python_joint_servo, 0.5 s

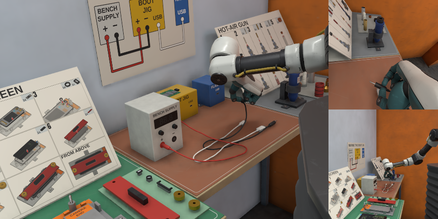R joints -3 49 78 21 -95 157, 273 -666 72, 26 -26 -93, -91 -39 -15, 0, tips 18 35 106, 19 55 108, 7 45 63, -10 43 56, -22 42 51. Torso joints 439. Base. Camera 186 374 514, 29 -87 -40, -96 -28 -9
arm.servo_j([-0.050, 0.859, 1.354, 0.358, -1.666, 2.741])
arm.gripper.move(0.000)
arm.move_thumb(0.018, 0.035, 0.106)
arm.move_index(0.019, 0.055, 0.108)
arm.move_middle(0.007, 0.045, 0.063)
arm.move_ring(-0.010, 0.043, 0.056)
arm.move_little(-0.022, 0.042, 0.051)
torso.move(0.439)
base.move(0.000, 0.000, 0.000)

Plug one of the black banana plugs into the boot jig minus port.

arm.servo_j([-0.004, 0.819, 1.397, 0.375, -1.458, 2.502])
arm.move_thumb(0.019, 0.042, 0.103)
arm.move_index(0.020, 0.048, 0.104)
arm.move_middle(0.007, 0.044, 0.063)
arm.move_ring(-0.010, 0.044, 0.055)
arm.move_little(-0.021, 0.041, 0.051)
